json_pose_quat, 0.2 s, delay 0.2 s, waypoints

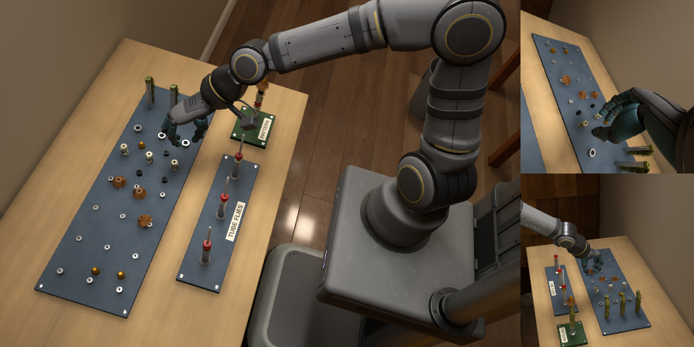R 503 2 114, 0 -2 -100, 91 42 0, 20, tips 12 23 105, 20 55 105, 5 56 106. Base. Camera 345 479 802, 0 -55 -84, -95 -25 16
{"arm": {"position": [0.503, 0.002, 0.114], "rotation": [0.005, 0.538, 0.843, -0.006], "gripper": 0.020, "thumb": [0.012, 0.023, 0.105], "index": [0.020, 0.055, 0.105], "middle": [0.005, 0.056, 0.106]}, "base": [0.000, 0.000, 0.000]}

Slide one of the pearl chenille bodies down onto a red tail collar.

{"arm": {"position": [0.526, 0.010, 0.048], "rotation": [0.002, 0.534, 0.845, -0.003], "gripper": 0.021, "thumb": [0.013, 0.022, 0.105], "index": [0.020, 0.056, 0.105], "middle": [0.005, 0.057, 0.106]}, "base": [0.000, 0.000, -0.001]}
